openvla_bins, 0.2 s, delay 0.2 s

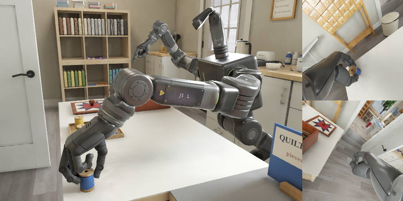R -46 -243 1452, -1 97 26, -98 5 -19, 0, tips 33 78 94, 29 110 121, 6 40 64, -10 37 59, -22 38 55. L -143 164 529, -1 97 26, 95 -8 31, 26, tips 16 -26 124, 24 -66 125, 6 -67 125, -10 -40 65, -21 -39 58. Base. Camera 328, 0 -97 -25

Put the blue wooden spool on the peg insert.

128 128 128 128 128 128 0 128 128 128 128 128 128 128 128 128 128 128 128 128 128 128 128 126 129 128 130 128 26 128 128 128 128 128 128 128 128 128 128 128 127 128 128 128 128 128 128
